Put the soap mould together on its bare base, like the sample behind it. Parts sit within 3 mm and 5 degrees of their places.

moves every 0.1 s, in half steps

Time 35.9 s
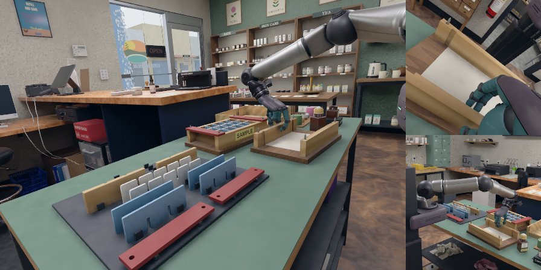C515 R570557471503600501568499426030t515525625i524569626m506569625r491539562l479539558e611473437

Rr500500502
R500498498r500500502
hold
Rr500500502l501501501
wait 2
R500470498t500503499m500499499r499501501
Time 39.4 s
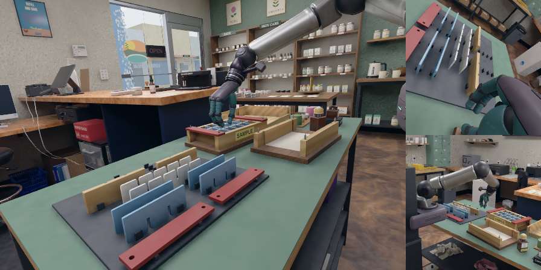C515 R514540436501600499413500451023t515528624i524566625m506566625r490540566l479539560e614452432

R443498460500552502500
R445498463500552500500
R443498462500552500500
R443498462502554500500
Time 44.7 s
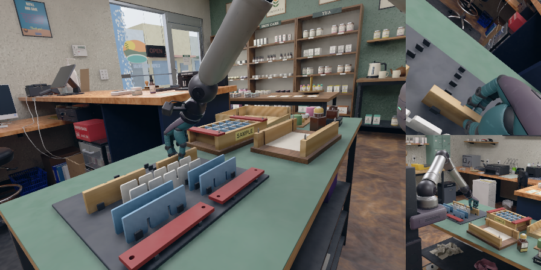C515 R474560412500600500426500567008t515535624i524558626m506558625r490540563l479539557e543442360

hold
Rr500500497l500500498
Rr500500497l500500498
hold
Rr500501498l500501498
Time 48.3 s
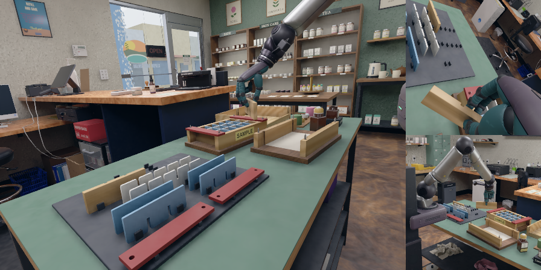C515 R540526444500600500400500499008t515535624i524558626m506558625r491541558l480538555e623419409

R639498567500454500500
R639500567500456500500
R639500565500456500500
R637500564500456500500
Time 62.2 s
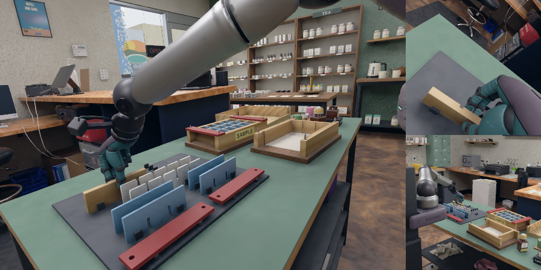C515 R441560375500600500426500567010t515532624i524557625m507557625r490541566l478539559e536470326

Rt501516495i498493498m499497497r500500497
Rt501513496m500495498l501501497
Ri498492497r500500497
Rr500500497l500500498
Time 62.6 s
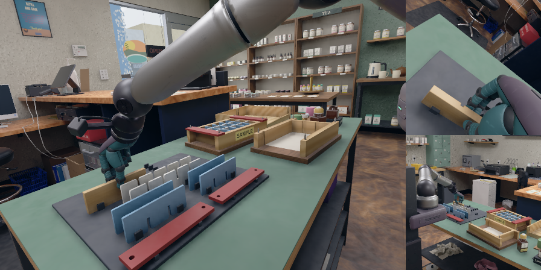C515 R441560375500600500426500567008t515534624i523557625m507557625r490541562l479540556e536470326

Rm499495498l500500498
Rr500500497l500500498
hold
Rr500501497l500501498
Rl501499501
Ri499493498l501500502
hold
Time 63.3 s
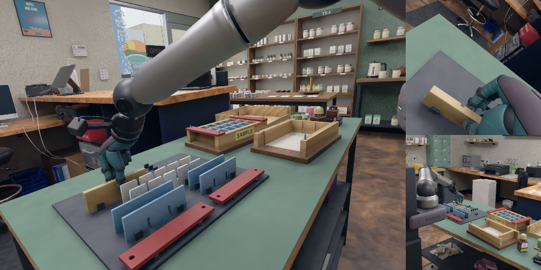C515 R441560375500600500426500567008t515534624i524557626m506557625r491541558l479540555e536470326

Rl501499502
Rl501499501
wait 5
R502478500
R502454500
R502418500
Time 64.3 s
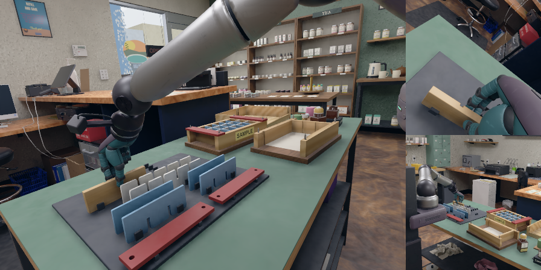C515 R441558375500600500426500567008t515534624i524557626m506557625r491542558l480539556e537469326

R506390501
R517370506500506502500
R535370516500512500500e531426480
R569398532500526500500
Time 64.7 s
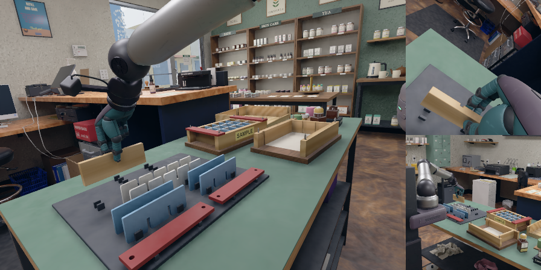C515 R442540376500600500428500569008t515534624i524557626m506557625r491542558l480539556e540457324

R600434547500536500500
R624468559500546500500
R635486566500550500500
R640496569500552500500
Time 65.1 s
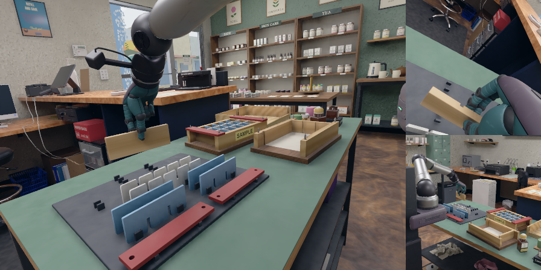C515 R459532384499600500444500583008t515534624i524557626m506557625r491542558l480539556e547449317

R640498569500552498500
R640498569500552498500e520496466
R640498569500552498500
R640498569500552500500
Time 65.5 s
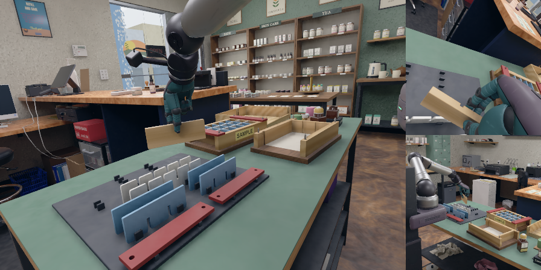C515 R481532395500600500470500595008t515534624i524557626m506557625r491542558l480539556e551447312

R640500569500552500500
R641498567500552500500
R641500567500552498500
R639498567500552498500e494510501
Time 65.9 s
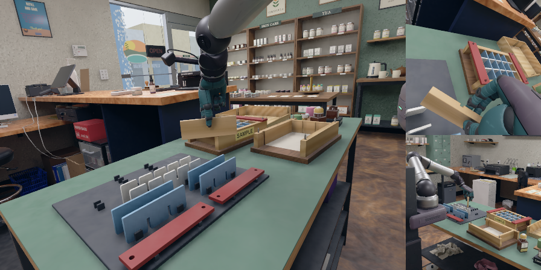C515 R503532406499600500498500600008t515534624i524557626m506557625r491542558l480539556e552446310

R639500567500552498500
R639498567500552500500
R638498569500552500500
R640498569500552500500
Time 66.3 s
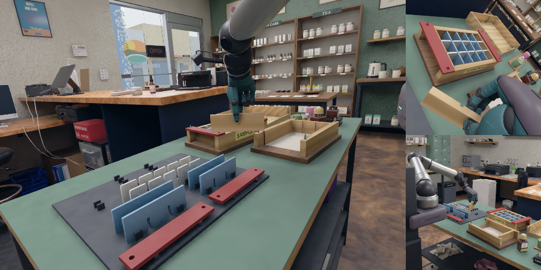C515 R524532416499600500526500596008t515534624i524557626m506557625r491542558l480539556e550446313

R640498569500552500500
R639500567500552498500
R639500567500552498500e466516558
R635508566500552498500e462524567
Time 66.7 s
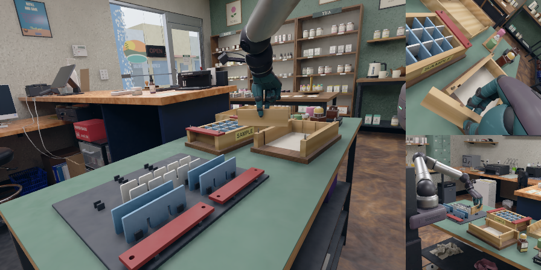C515 R546532427500600500553500585008t515534624i524557626m506557625r491542558l480539556e546447321

R628518560500548500500
R598538547500536500500
R569552532500524500500
R537546517
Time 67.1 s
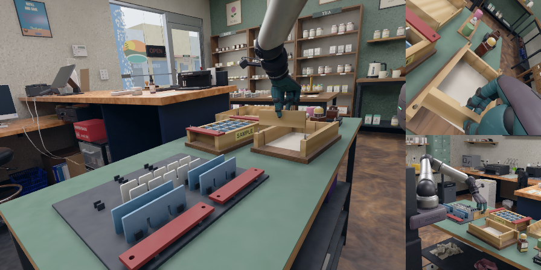C515 R563537435500600500570500571008t515534624i524557626m506557625r491542558l480539556e541451332

R517528506500506500500
hold
hold
hold
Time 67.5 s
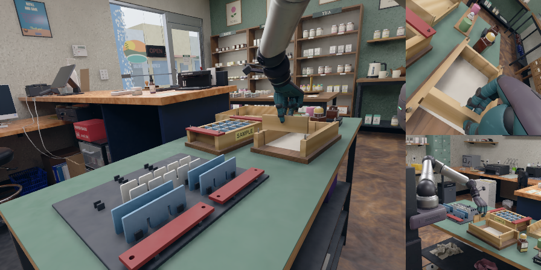C515 R565541436500600500572500569008t515534624i524557626m506557625r491542558l480539556e539453334

hold
R504500501503502503500
R504502501509502504500
R506504499513504507500
R504504499513504507500
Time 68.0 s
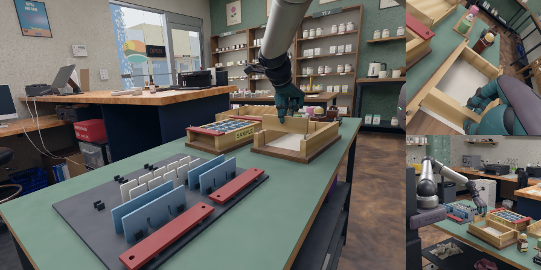C515 R565541436498600504573499568008t515534624i524557626m506557625r491542558l480539556e539453333

R504506499509502506500
R504510501
R504512501
R504512499
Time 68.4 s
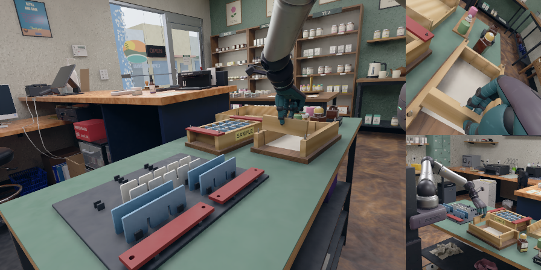C515 R565543436496600507573498568008t515534624i524557626m506557625r491542558l480539556e539454332

R505508497
R507506497
R504506499
R504508501498500498500
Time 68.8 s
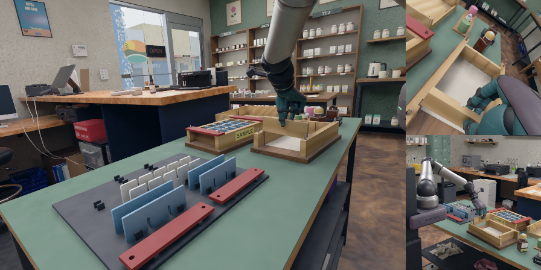C515 R565544436496600507573498568008t515534624i524557626m506557625r491542558l480539556e539455332

R502510502495500495500
R499514504492500492500
hold
hold
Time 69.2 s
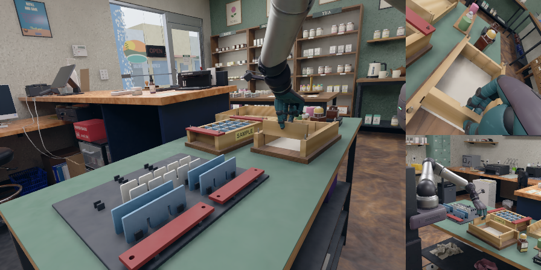C515 R565546436499600504573498568008t515534624i524557626m506557625r491542558l480539556e538457334

R502502500
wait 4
R502500500
hold
hold
R500524500
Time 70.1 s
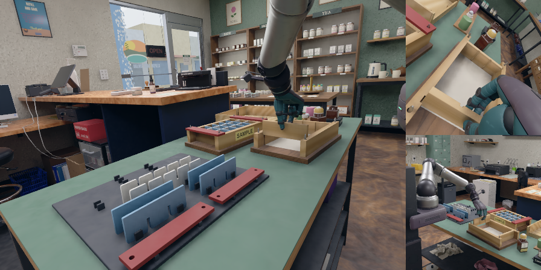C515 R565547436500600504573498568008t515534624i524557626m506557625r491542558l480539556e538457334

R500548502500502500500
R500562502
R502558502
R502540500
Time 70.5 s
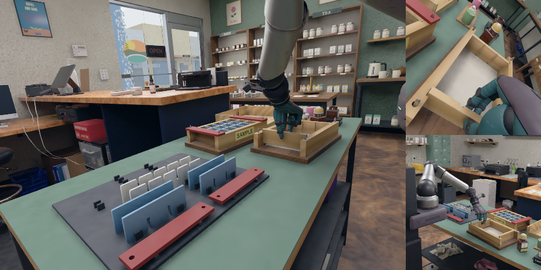C515 R564555436500600504574498567008t515534624i524557626m506557625r491542558l480539556e536462336

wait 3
Rt501509497i499495498m500496498l500499501
Rt500503499i500498499m500499499
Rt500499500i500501500m500501500l500501500
Rt500497500i500503500m500503500l500501499
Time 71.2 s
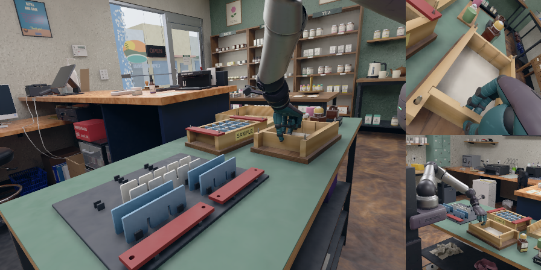C515 R564557436500600504574498567009t514533624i524557626m506558625r491542558l479538556e535463337

Rt500495500i500505500m500505500
Rt500493500i500509500m500507500r500500503l500500502
Rt501497500i500507500r500499504
Ri500504500l500500503
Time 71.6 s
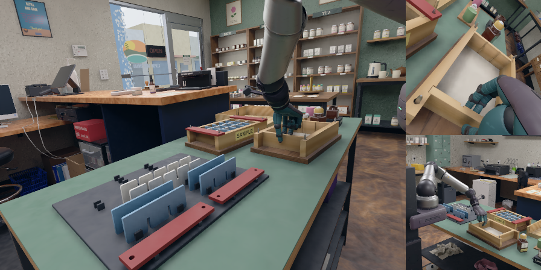C515 R564557436500600504574498567023t515527624i524565626m506565625r491541560l479539557e535464337

hold
Rr499500502l500500502
Ri500499500
Rr500500502
Rr500500502
Rr500500502
Rr500500502
R504484501t500504501i500496500m500496501
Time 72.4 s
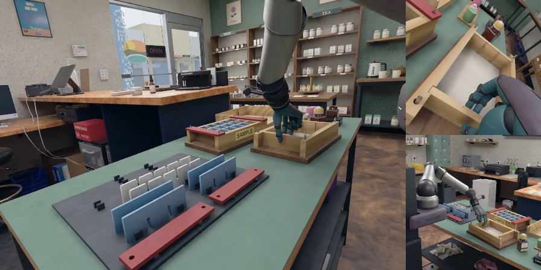C515 R564557436500600504574498567023t515528624i524565626m506566625r490541565l478539560e535464337

R504458501e507482487
R495426497498496500500t500501500i500499500m500499500e516460475
R476402486498488500500t500505498i499496499m500497498l501500499e527446455
R452406475498476500500t500501500i500499500m500499500l501500500e534444440
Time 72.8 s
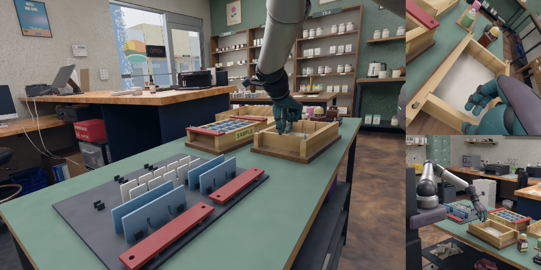C515 R563548436500600503572498569016t515532624i524562625m506562625r490541565l479539560e537458334

R429434461500464500500m500499500
R410466453500456500500
R401488449500450500500
R398496446498448500500
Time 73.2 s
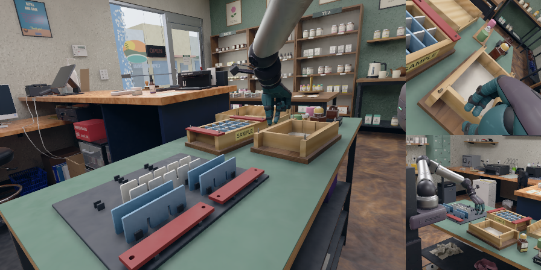C515 R550540429500600503556498583014t515532625i524561626m506561625r490541566l479539560e543452323

R396498445498448502500
R396498445498448502500
R396498445500448502500
R396500445500448500500
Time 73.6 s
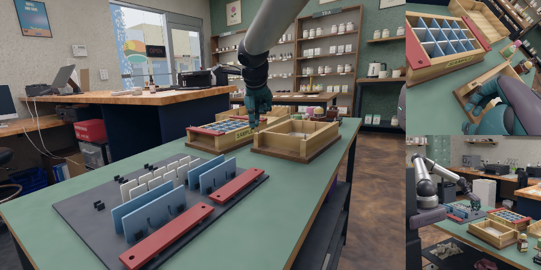C515 R533540421499600502530499595014t515532625i524561626m506561625r490541566l479539560e547448317

R396498445500448500500
R396498445500448500500e518484486
R396498445500448500500e514482491
R396498445498448500500e511482498
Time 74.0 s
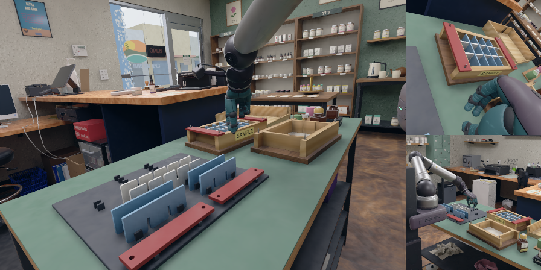C515 R516540412499600501502499600014t515532625i524561626m506561625r490541566l479539560e551445314

R396498445498448500500
R396498445498448502500
R396498445500448502500
R396498445500448502500
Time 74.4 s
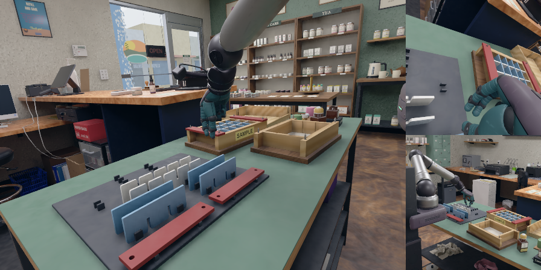C515 R499540404499600500474500596014t515532625i524561626m506561625r490541566l479539560e552442315

R396498445500448500500
R396498445500448500500
R395496447500448500500
R397502448500450500500
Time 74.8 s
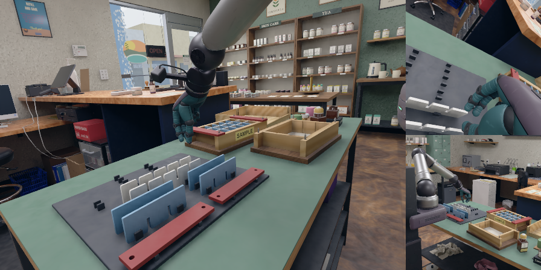C515 R482540395500600500447500585014t515532625i524561626m506561625r490541566l479539560e551439321

R401514449500450502500
R416532456500458502500
R442554468500470502500
R467556482500482502500
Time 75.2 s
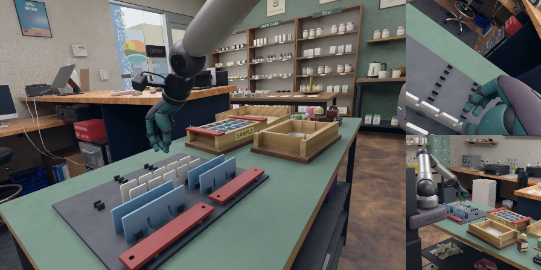C515 R467544388500600500429500570014t515532625i524561626m506561625r490541566l479539560e547441328

R488540491
R497518497
hold
hold
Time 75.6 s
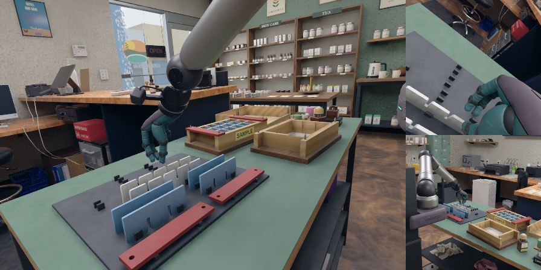C515 R465549387500600500426500567014t515532625i524561626m506561625r490541566l479539560e545443330

hold
R502522500
R502544498
R504560499
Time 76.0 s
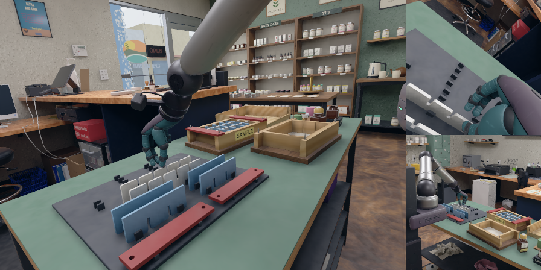C515 R465553387500600500426500567014t515532625i524561626m506561625r490541566l479539560e544445330

R504556499
R504538501500500500500
hold
R502506500
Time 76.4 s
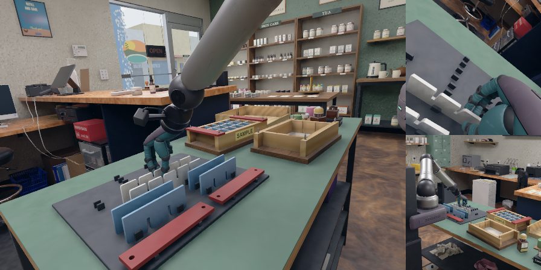C515 R465560387500600500426500567014t515532625i524561626m506561625r490541566l479539560e541449331

hold
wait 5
R504496501
hold
hold
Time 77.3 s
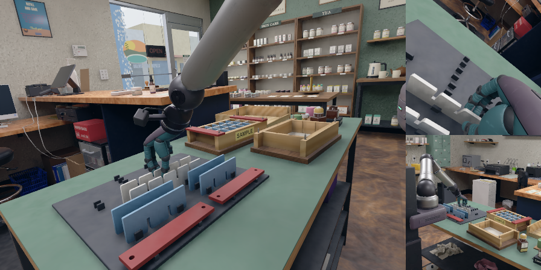C515 R465560387500600500426500567014t515532625i524561626m506561625r490541566l479539560e541449331

hold
Rt500506500i500494500m500495500
hold
Rt500506500i500494500m500495500
Rt500506500i500494500m500495500
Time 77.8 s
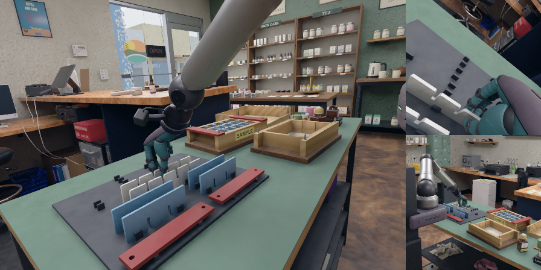C515 R465560387500600500426500567004t515537625i524556626m506556625r490541566l479539560e541449331

Rt500501499i500499499m500495500
Rt500503499i499497499m500499500
Rt500509497i499495498m500499498l500500499
Rt501514496i498493498m500497498r500500497l500500498
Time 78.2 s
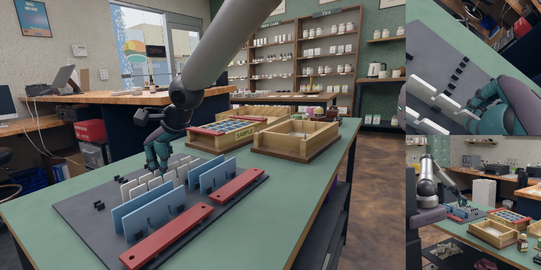C515 R465560387500600500426500567002t515538625i524554626m506555625r490541565l479539559e541449331

Rt501516495i498492497m500494497l500500497
Ri498491497r500500497
Rr500500497l501501497
Rr500500497
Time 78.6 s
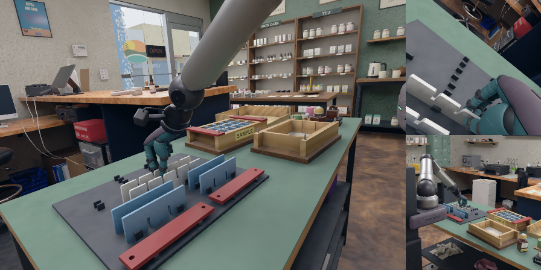C515 R465560387500600500426500567000t515539625i525554626m507555625r490540561l479540556e541449331

Rr500500497l501501498
Rr500500497l500500498
hold
Ri498494498l501499501
hold
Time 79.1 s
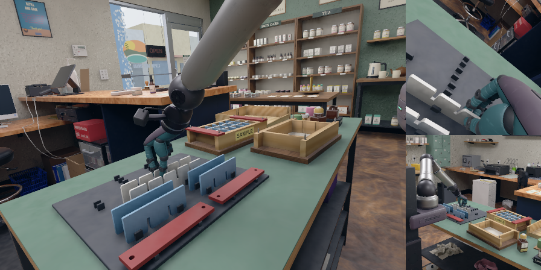C515 R465560387500600500426500567000t515539625i525554626m507555625r490540558l479539554e541449331

hold
Rl501499502
hold
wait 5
R502480500
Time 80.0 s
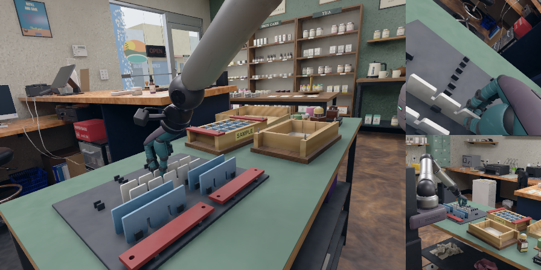C515 R465560387500600500426500567000t515540625i524555626m507555625r490540558l480538556e541449331

R502456500
R502420500
R506390501
R515372507
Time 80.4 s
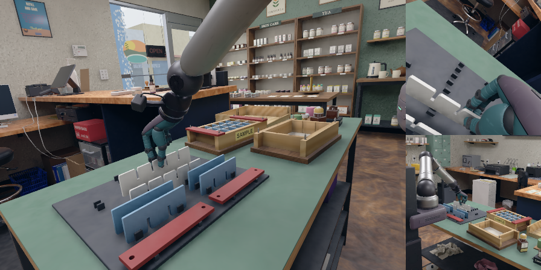C515 R465550386500600500426500567000t515540625i524555626m507555625r490540558l480538556e545443330

R532370520e554422498
R563398539
R593434560498502500500
R615468573
